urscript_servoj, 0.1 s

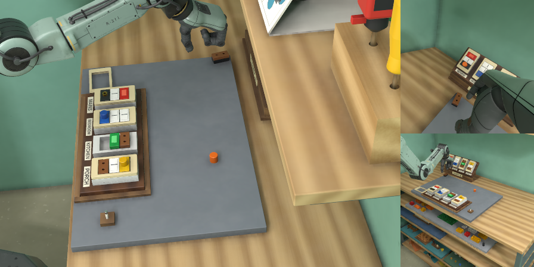R joints -10 33 70 5 -66 12, 784 176 105, -2 22 -98, 100 3 -2, 36, tips 19 18 149, 19 94 150, 8 52 89, -14 48 80. Torso joints 687. Camera 460 -1171 1071, 16 72 -68, 96 -26 -5
servoj([-0.1746, 0.5837, 1.2268, 0.0935, -1.1567, 0.2166])
rq_move(176)
set_thumb([0.019, 0.018, 0.149])
set_index([0.019, 0.094, 0.150])
set_middle([0.008, 0.052, 0.089])
set_ring([-0.014, 0.048, 0.080])
set_torso([0.687])

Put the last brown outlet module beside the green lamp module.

servoj([-0.1835, 0.6711, 1.0318, 0.1162, -1.0294, 0.2165])
set_thumb([0.019, 0.019, 0.149])
set_middle([0.007, 0.052, 0.089])
